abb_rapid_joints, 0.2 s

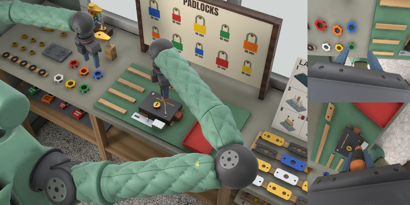R joints -40 119 58 127 115 -88 -77, 568 -294 196, 0 -1 -100, -69 -72 0, 29. L joints 100 41 -82 123 -76 98 -106, 593 86 153, 0 0 -100, -16 -99 0, 56. Torso joints 458. Camera -283 -877 1361, 52 39 -76, 54 -84 -6
T_ROB_R: MoveAbsJ [-40.3,118.8,58.0,127.2,114.7,-87.6,-77.3], vmax, fine, tool0;
T_ROB_R: g_MoveTo 29.2;
T_ROB_L: MoveAbsJ [100.1,41.5,-81.9,123.3,-75.7,98.0,-106.0], vmax, fine, tool0;
T_ROB_L: g_MoveTo 55.6;
Set_torso [457.6];

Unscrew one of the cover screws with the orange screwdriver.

T_ROB_R: MoveAbsJ [-42.3,117.9,60.3,127.4,114.5,-88.2,-104.9], vmax, fine, tool0;
T_ROB_R: g_MoveTo 0.9;
